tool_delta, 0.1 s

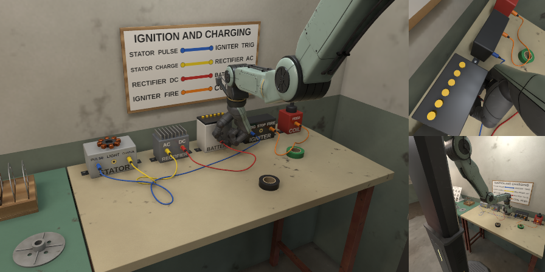R 64 524 1071, -57 81 -12, 75 58 33, 1, tips 22 41 128, 25 68 131, 8 54 76, -13 52 67. Base. Camera 562, 0 42 91, 100 -1 0

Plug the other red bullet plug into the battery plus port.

R498499499500500500501t500499499i500501499m500500500r500500500 B500500500
